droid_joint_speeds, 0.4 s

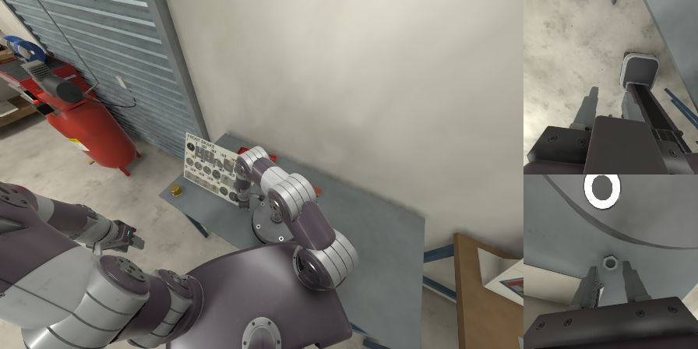R joints -21 64 26 74 0 16 -54, 446 -39 49, 1 0 -100, -97 25 -1, 38. L joints 40 2 26 125 1 27 -44, 265 362 318, 1 0 -100, -6 -100 0, 40. Torso joints 921. Base. Camera 14 -17 928, 57 -15 -81, -25 -97 0

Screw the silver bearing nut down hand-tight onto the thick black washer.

[0.00, 0.16, -0.03, -0.14, 0.01, 0.03, 0.61, 0.60, 0.00, 0.00, 0.00, 0.00, 0.00, 0.00, 0.00, 0.57, 0.000, 0.000, 0.000, 0.000]
